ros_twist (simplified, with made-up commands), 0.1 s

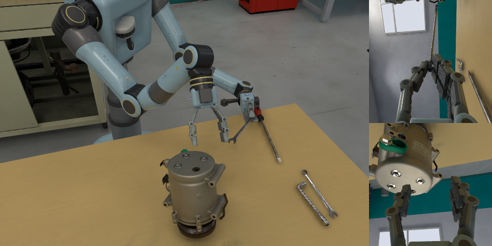R 639 -386 251, 44 -51 -74, 80 60 6, 67. L 671 -62 109, 44 -88 15, 19 -8 -98, 5. Camera 851 -938 824, -35 67 -65, 88 47 1

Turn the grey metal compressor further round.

right_twist: {linear: {x: -0.062, y: -0.153, z: 0.017}, angular: {x: 0.15, y: -0.43, z: -1.33}}
right_gripper: {position: 0.067}
left_twist: {linear: {x: 0.000, y: 0.000, z: 0.000}, angular: {x: 0.00, y: 0.00, z: 0.00}}
left_gripper: {position: 0.000}
